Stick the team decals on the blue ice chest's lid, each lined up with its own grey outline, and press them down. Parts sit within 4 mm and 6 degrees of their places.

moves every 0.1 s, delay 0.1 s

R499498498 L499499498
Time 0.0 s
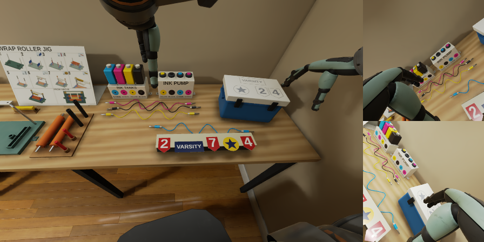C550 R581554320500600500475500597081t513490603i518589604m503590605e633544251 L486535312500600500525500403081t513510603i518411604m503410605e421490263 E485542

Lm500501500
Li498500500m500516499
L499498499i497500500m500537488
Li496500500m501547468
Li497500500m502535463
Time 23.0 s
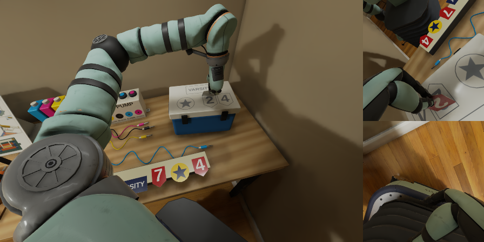C550 R542736196454545576514589456081t513490603i518589604m503590605e541624169 L521580348499587550482450585000t514467604i516459605m506462553e449537339 E536544

L502498499
hold
L501499498
hold
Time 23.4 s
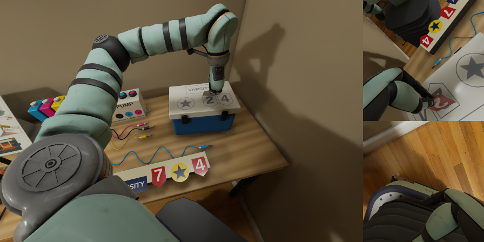C550 R542736196454545576514589456081t513490603i518589604m503590605e541624169 L522580348499587550482450585000t514467604i516459605m506462553e450537339 E536544

hold
hold
L499498499500497497500
L499498499500494494500t503492497
L499498498501493492500
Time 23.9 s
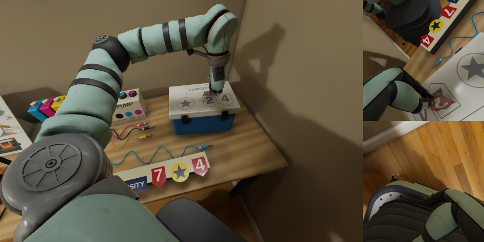C550 R542736196454545576514589456081t513490603i518589604m503590605e541624169 L522580348499587550480451585000t514467604i516459605m506462553e449537339 E536544

L499498498501493493500
L499500499500495496500
L500502499
L500505499
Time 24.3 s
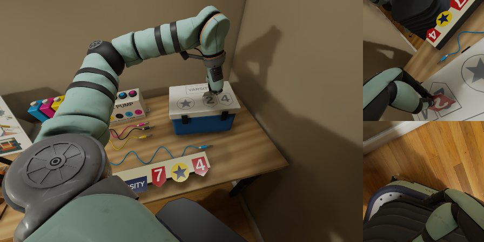C550 R542736196454545576514589456081t513490603i518589604m503590605e542624169 L522580348502586551467453582000t514467604i516459605m506462553e445540339 E536544

L500508499
L500509499
L500509498498500500500
L499507497495500500500
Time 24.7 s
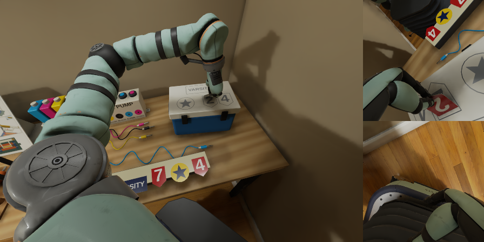C550 R542736196454545576514589456081t513490603i518589604m503590605e541624169 L522584348502586551467453582000t514467604i516459605m506462553e444542339 E536544

L499506498494500499500
L500504498491500499500
L500501499488500499500
L500501500485500499500
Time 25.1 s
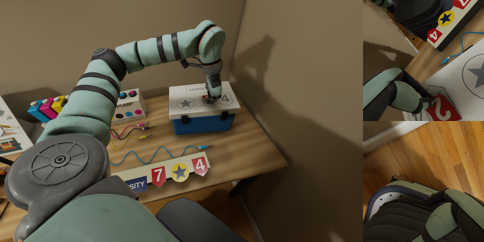C550 R542736196454545576514589456081t513490603i518589604m503590605e541624169 L522587347503592539467464587000t514467604i516459605m506462553e445545340 E536544

L499502500484501499500
L499502501485501499500
L499501502485500499500
L499501502485499499500
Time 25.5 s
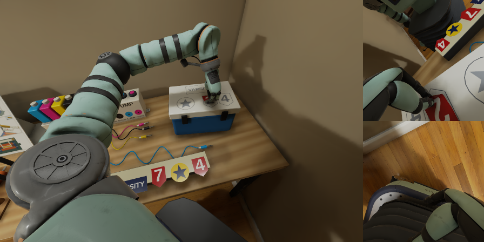C551 R542736196454545576514589456081t513490603i518589604m503590605e541624169 L522589347505598519467483593000t514467604i516459605m506462553e446548340 E536544

L500502502486500499500
L499504502485500499500
L499506502484500499500
L500504501490500500500
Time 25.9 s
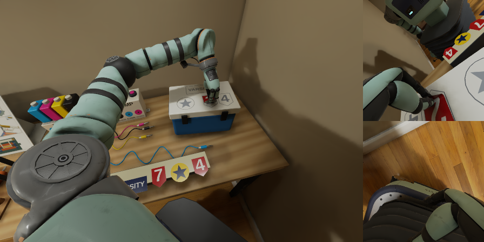C550 R542736196454545576514589456081t513490603i518589604m503590605e541624169 L522590347506600493467509594000t514467604i516459605m506462553e451552340 E536544

hold
hold
L499502499t503489496i500509496
L499503499t504483493i501515493m500500501
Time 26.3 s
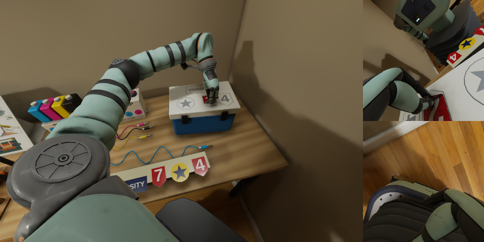C550 R542736196454545576514589456081t513490603i518589604m503590605e541624169 L522591347506599487467515593000t514467604i516459605m506462553e452552340 E536544

Lt504481492i502517492
hold
hold
Lm500500499
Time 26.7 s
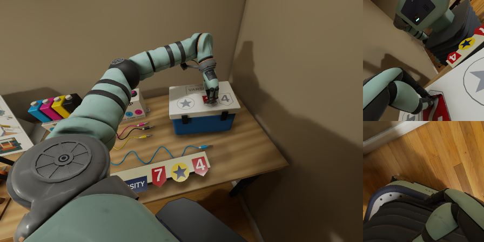C550 R542736196454545576514589456081t513490603i518589604m503590605e542624169 L522591348506599487467514593000t513466604i514459605m506462553e452553340 E536544

Lt500499500i500501500m500500499
Lt500499500i499496501m500500501
Lt500499500i499496501m500500501
Li498490502
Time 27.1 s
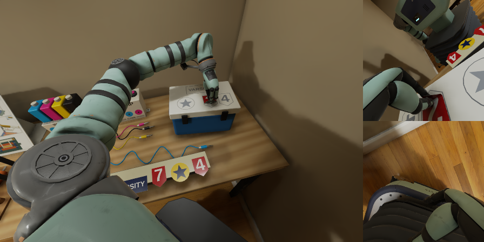C550 R542736196454545576514589456081t513490603i518589604m503590605e542624169 L522591348506599487467514593000t512466604i514457605m506462554e452553340 E536544

Lt501500500i499490502
Li499490502
Li499490502
Li499490501
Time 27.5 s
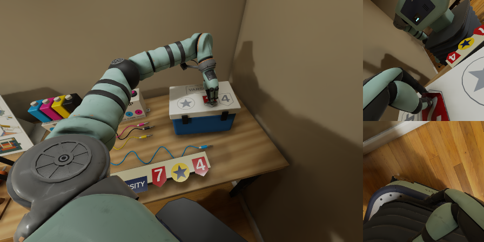C550 R542736196454545576514589456081t513490603i518589604m503590605e542624169 L522591348506599487467514593000t512465604i513449607m506462554e452552340 E536544

Li499490501
Li498491500
hold
hold
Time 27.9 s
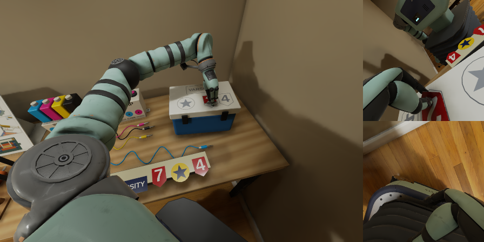C551 R542736196454545576514589456081t513490603i518589604m503590605e542624169 L522591348506599487467514593000t512465603i512442608m506462554e452552340 E536544

Li499492500
Li499492500
Li499492500
Li499491499
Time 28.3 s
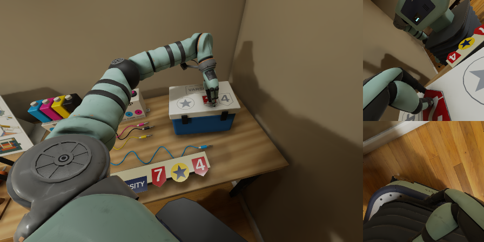C550 R542736196454545576514589456081t513490603i518589604m503590605e542624169 L522591348506599487467514593005t513466604i511435608m506462554e452552340 E536544

Li499491499
L500500498i499491499
L500497498
L500496500501500501500i499491499
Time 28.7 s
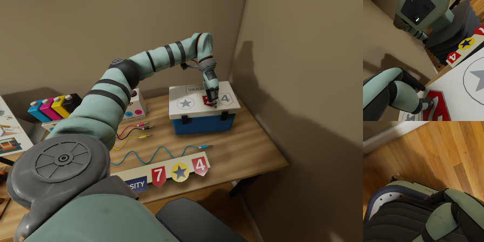C550 R542736196454545576514589456081t513490603i518589604m503590605e541624169 L522591347506599487467514593009t513466604i510428608m506462554e452552340 E536544

L499496504502500502500i501491498
L499499505503500502500i504491498
L500504502i504493499
L500506500i505494499
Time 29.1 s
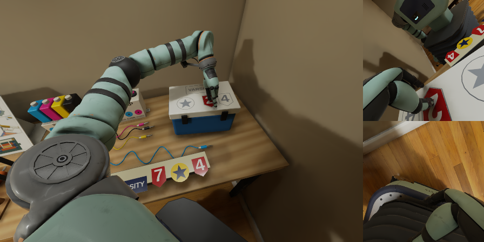C551 R542736196454545576514589456081t513490603i518589604m503590605e541624169 L521591349504599490467511594013t513466604i513420607m506462554e453551340 E536544

Li504494499
L500501493i503494498
L501496483i501493498
L501496480i501491496
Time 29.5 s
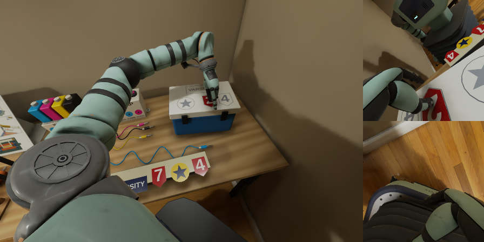C551 R542736196454545576514589456081t513490603i518589604m503590605e541624169 L522591346504599490467510594017t513466604i517412604m506462554e451552340 E536544

L500501488
L500505496
L500504498i500501501
L500501505
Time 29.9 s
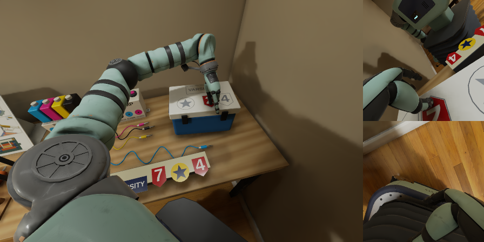C550 R542736196454545576514589456081t513490603i518589604m503590605e542624169 L522591344504599490466510594020t513466604i518405601m506462554e450553340 E536544

L499496518i500501501
L498493526i500498499
L498496524
L498501517
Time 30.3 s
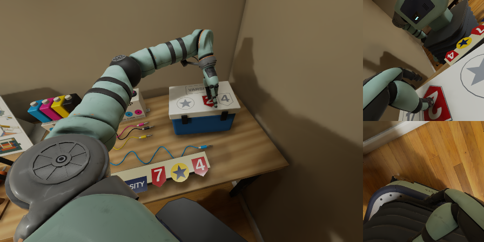C551 R542736196454545576514589456081t513490603i518589604m503590605e541624169 L521590352504599490467511594019t513466604i518406602m506462554e453550340 E536544

L498505507
L499505500
L500504499
L501501499i501499499
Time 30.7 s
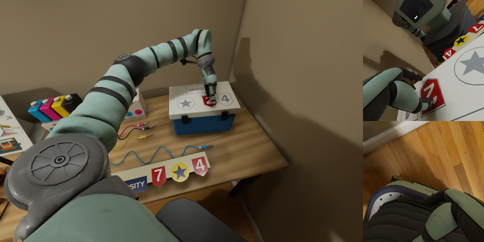C550 R542736196454545576514589456081t513490603i518589604m503590605e542624169 L521591356504599490467511594019t513465604i518406602m506462554e457550340 E536544

L501496499
L500488499
L499477498
L499470498
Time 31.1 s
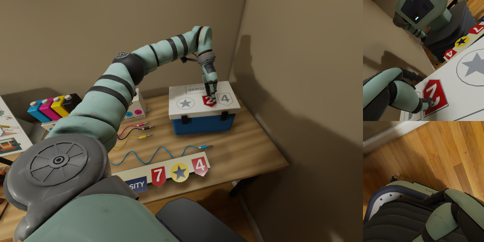C551 R542736196454545576514589456081t513490603i518589604m503590605e541624169 L521588355504599490467511594018t513466604i518408603m506462554e456549340 E536544

L500465498
L500467498
L500475499
L500484499
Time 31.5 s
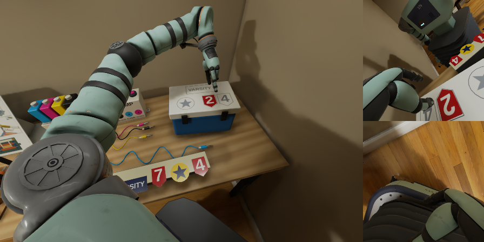C550 R542736196454545576514589456081t513490603i518589604m503590605e541624169 L521575355504599490467511594018t513466604i518408603m506462554e457542340 E536544

hold
hold
hold
B498502497
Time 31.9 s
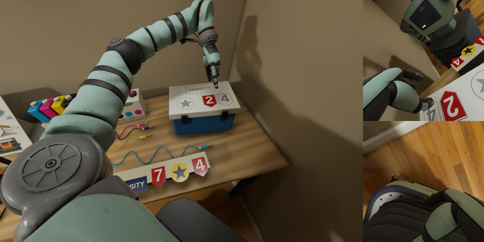C551 R542736196454545576514589456081t513490603i518589604m503590605e541624169 L521572355504599490467511594018t513466604i518408603m506462554e457540340 E536544

B489508488
B477517477
B466525467
B459531460
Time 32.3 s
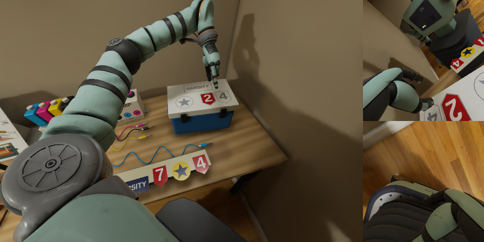C551 R540736195454545576514589456081t513490603i518589604m503590605e539623168 L520572355503599490466511594018t513466604i518408603m506462554e454539339 E536544

L494498498 B457533457
B460531459
B466526465
B475519475
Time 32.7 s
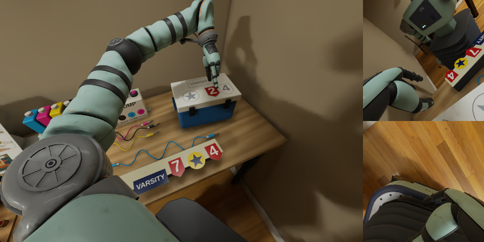C550 R543736197454545576514589456081t513490603i518589604m503590605e543624170 L521572356504599490467511594019t513466604i518408603m506462554e459540341 E536544

B487509487
hold
hold
hold
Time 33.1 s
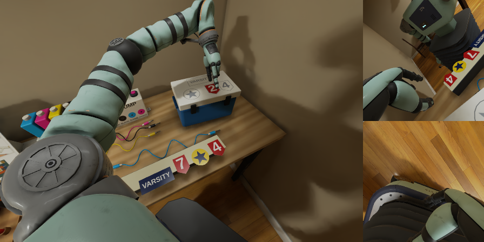C550 R542736196454545576514589456081t513490603i518589604m503590605e542624169 L522572355504599490467511594019t513466604i519408603m506462554e459540340 E536544

hold
hold
hold
hold
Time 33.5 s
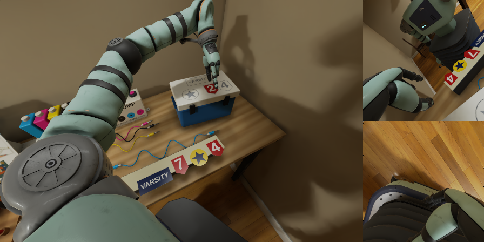C551 R542736196454545576514589456081t513490603i518589604m503590605e542624169 L521572355504599490467511594019t513466604i519407603m506462554e457540340 E536544

hold
hold
L499498490502500501500t500505500i497501500m500501505
L497498477506499502500t499519501i494510503m500501509
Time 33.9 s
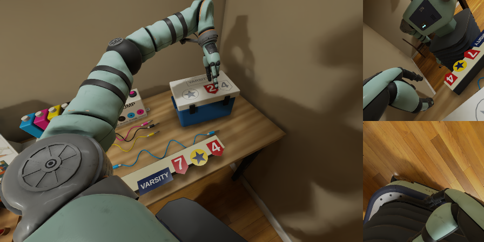C551 R542736196454545576514589456081t513490603i518589604m503590605e541624169 L521572354503600491467509594019t513467604i518408603m506462555e456540339 E536544

L495499458511498504500i495514502
L495499442515498505500i497512501
L494499435516498506500i499510499
L493500434516497507500i500510499
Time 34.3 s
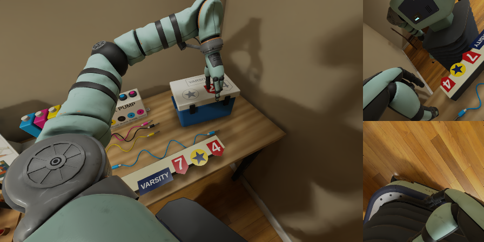C551 R542736196454545576514589456081t513490603i518589604m503590605e542624169 L519572336497600509464490593028t512484605i513423606m506463562e447540339 E536544

L492505435516497507500i500511500
L492513437515498507500t500497499i500502500
L492525443514498506500t501491498i501506500m500500498
L492536452512498505500t500501500i500504500m499500500
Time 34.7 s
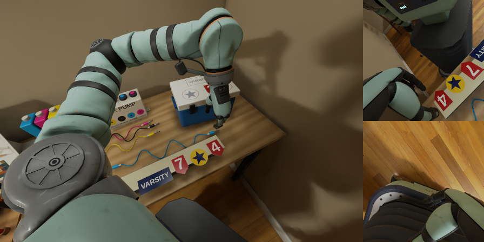C550 R542736196454545576514589456081t513490603i518589604m503590605e541624169 L515579307485592536463461584021t512481604i513433605m506463562e450540340 E536544

L495547470507499503500t501496499i501508499m500500499
L498555487t500505500i500501500m500500501
L498554496t500504500
L498546499500500500500
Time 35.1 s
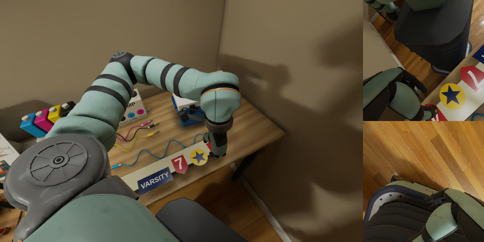C550 R542736196454545576514589456081t513490603i518589604m503590605e541624169 L513599299481589542464454581019t513482604i513438605m505463562e455548340 E536544

L499532499500500500500
L500518498
L499508499
hold
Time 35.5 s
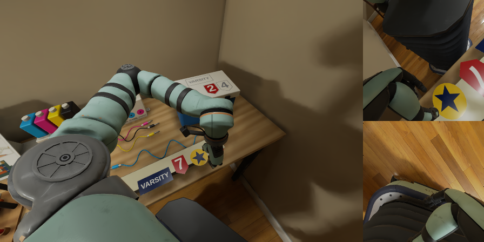C550 R542736196454545576514589456081t513490603i518589604m503590605e541624169 L513612299481589541464454581022t512485604i513437605m505463563e455558340 E536544

hold
L500498499
L500499499
L500505499
L499512499
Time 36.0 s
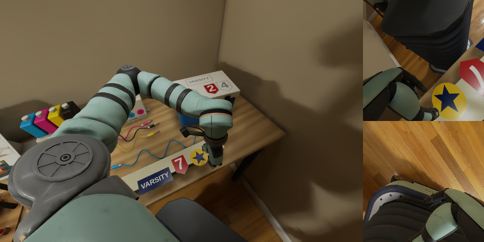C550 R542736196454545576514589456081t513490603i518589604m503590605e541624169 L513613299481589541464455581022t512485604i513437605m505463563e455558340 E536544

L499514500
L499512500
L499509501
L498505503
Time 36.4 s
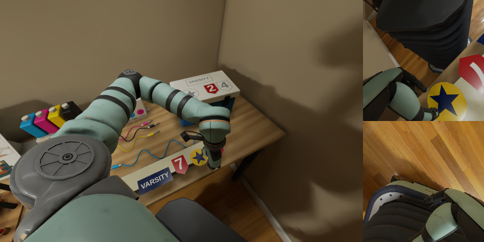C550 R542736196454545576514589456081t513490603i518589604m503590605e541624169 L513619300481589541464455581022t512485604i513437605m505463563e454562339 E536544

L497501505
L496499507
L496499507
L496498505
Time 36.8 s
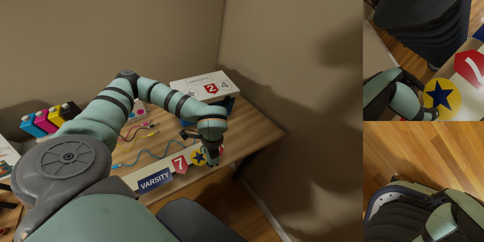C550 R542736196454545576514589456081t513490603i518589604m503590605e541624169 L512620302481589541464455581022t512485604i513437605m505463563e452561339 E536544

L498498503
hold
hold
hold
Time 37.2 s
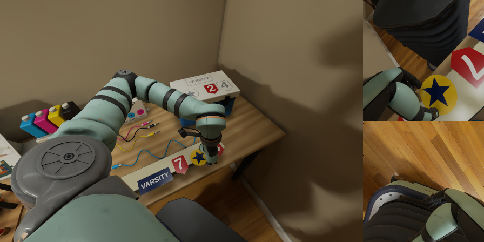C550 R542736196454545576514589456081t513490603i518589604m503590605e541624169 L511620304481589541464455581022t512485604i513437605m505463563e450561339 E536544

hold
hold
L498499499
hold
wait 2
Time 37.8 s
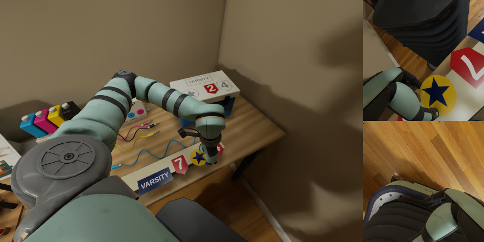C550 R542736196454545576514589456081t513490603i518589604m503590605e541624169 L511620304481589541463455581023t512485604i513436605m505463563e450561339 E536544

L500499499
L500501498i499500500
hold
hold
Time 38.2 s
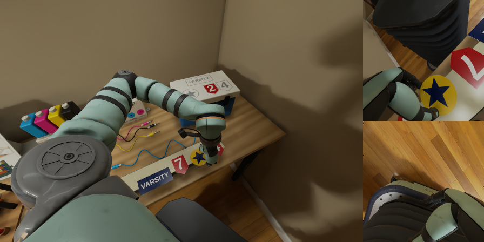C550 R542736196454545576514589456081t513490603i518589604m503590605e541624169 L511620303481589541464455581023t512485604i513436605m505463563e450561339 E536544

hold
L501497498499500499500t500495500i500505500
L501496497498500499500
L501497497498500499500i500505500
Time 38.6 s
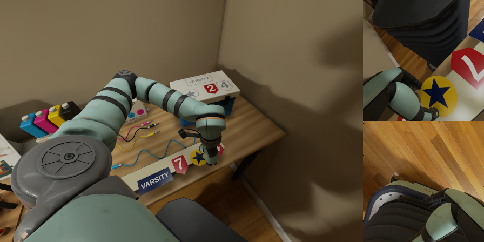C550 R542736196454545576514589456081t513490603i518589604m503590605e541624169 L511620303482589541463455582021t513484604i512437605m505463563e450561339 E536544

L500497497498500499500t500496500i500505500
L500497497498500499500i500505500
L500497497498500499500t500497500i500505500
L500497498498500499500t500497500i501505500
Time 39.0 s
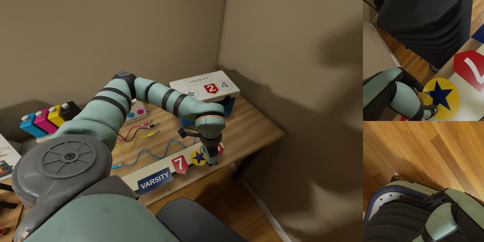C550 R542736196454545576514589456081t513490603i518589604m503590605e541624169 L512619302483591538463459583012t513478604i512444605m505463563e449562339 E536544

L500497498498500499500t500496500i501505500
L501497497498500499500i501505500
L501497497498500499500t500496500i500505500
Lt500496500i500505500
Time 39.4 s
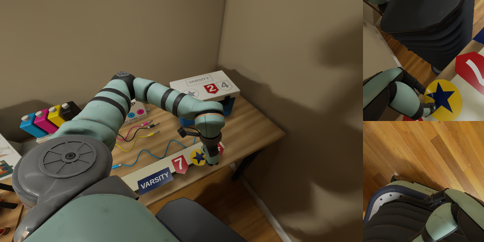C550 R542736196454545576514589456081t513490603i518589604m503590605e541624169 L512618301485593535462462584006t513475604i513450606m505463563e448562339 E536544

Lt500496500i501505500
Lt500496500i501506499
Lt500496500
Lt500496500
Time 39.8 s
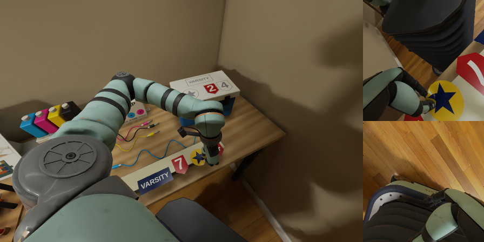C550 R542736196454545576514589456081t513490603i518589604m503590605e541624169 L512618301485593534462463585000t513471604i514455606m505463563e448562339 E536544

Lt500496500
Lt500498499
Lt501495498i501505498m500500498
Lt500493497i501508497m500500497
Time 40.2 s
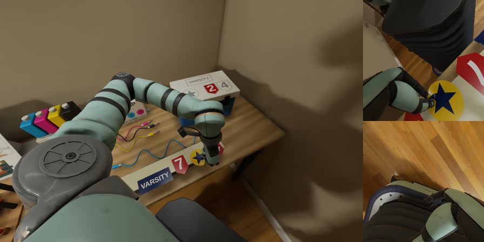C550 R542736196454545576514589456081t513490603i518589604m503590605e541624169 L512618301485593534462463585000t513468605i514456605m505463563e448562339 E536544

hold
Lm500500497
hold
Lm500500497
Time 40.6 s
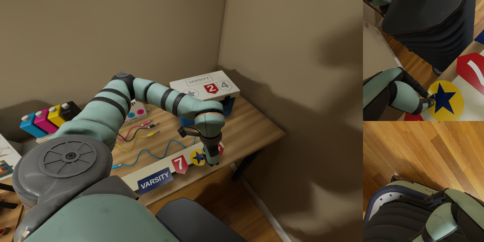C550 R542736196454545576514589456081t513490603i518589604m503590605e541624169 L512618301485593534462463585000t513467604i514457605m505463559e448562339 E536544

hold
Lm500500497
hold
L499498501498500499500
